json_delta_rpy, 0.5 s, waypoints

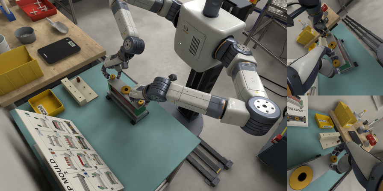R 531 -90 999, 0 0 -100, 75 -66 0, 35, tips 14 21 124, 24 70 125, 6 71 125, -10 42 60, -22 40 54. L 493 115 996, 0 0 -100, -22 98 0, 32, tips 15 -22 124, 24 -69 125, 6 -69 125, -10 -42 57, -22 -42 51. Base. Camera 784 535 1709, -36 -49 -79, -84 54 5

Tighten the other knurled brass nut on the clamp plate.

{"right": {"position": {"x": 0.4, "y": -0.3, "z": -0.7}, "rotation": {"roll": 0.1, "pitch": 0.3, "yaw": 44.7}, "grip": 0.34, "thumb": {"thumb_x": 0.6, "thumb_y": 1.4, "thumb_z": 0.0}, "index": {"index_x": 0.0, "index_y": 0.5, "index_z": 0.0}, "middle": {"middle_x": 0.0, "middle_y": -0.6, "middle_z": 0.6}, "ring": {"ring_x": 0.4, "ring_y": -1.7, "ring_z": 5.3}, "little": {"little_x": 0.5, "little_y": -0.8, "little_z": 5.8}}, "left": {"position": {"x": 0.4, "y": -0.6, "z": 0.2}, "rotation": {"roll": 0.2, "pitch": 0.0, "yaw": 44.6}, "grip": 0.34, "thumb": {"thumb_x": 0.0, "thumb_y": -0.5, "thumb_z": 0.0}, "index": {"index_x": 0.0, "index_y": -1.4, "index_z": 0.0}, "middle": {"middle_x": 0.0, "middle_y": -1.3, "middle_z": 0.0}, "ring": {"ring_x": 0.0, "ring_y": 1.1, "ring_z": 7.8}, "little": {"little_x": 1.1, "little_y": 2.6, "little_z": 6.9}}, "base": {"forward": 0.0, "left": -0.2, "turn_left": 0.0}}
